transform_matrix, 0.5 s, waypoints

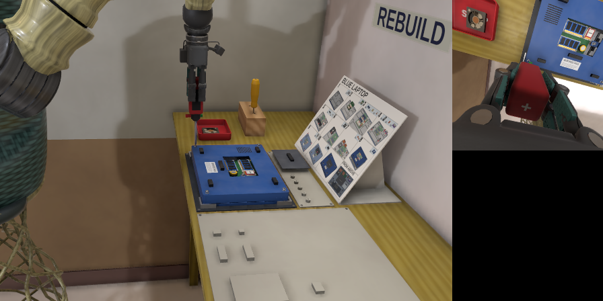R 645 -68 210, 1 0 -100, -59 -81 0, 41. Camera -239 -1053 607, 66 63 -40, 71 -71 5
matrix: 0.806 -0.592 0.008 0.645 -0.592 -0.806 -0.002 -0.068 0.007 -0.003 -1.000 0.210; gripper: 0.041

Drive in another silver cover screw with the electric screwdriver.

matrix: 0.802 -0.597 0.004 0.624 -0.597 -0.802 0.006 -0.103 0.000 -0.007 -1.000 0.240; gripper: 0.032
